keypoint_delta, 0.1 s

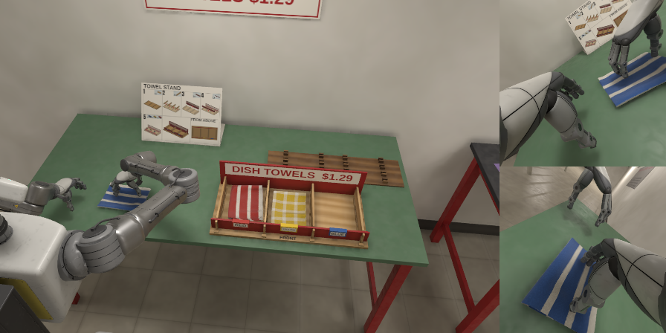R -530 1323 1177, -1 100 0, -99 -1 12, 86, tips 10 0 134, 25 101 136, 6 102 136, -11 102 131. L -726 1288 1120, 10 98 15, -11 16 -98, 93, tips 10 3 134, 25 -105 135, 7 -106 135, -11 -106 131. Base. Camera 1363, 1 70 72, 100 -1 0

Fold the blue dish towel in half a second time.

R498502501503500500494500501t500500500i500501500m500500500r500500500 L494501494500501496501499505t500500500i500499500m500500500r500500500 B500500500
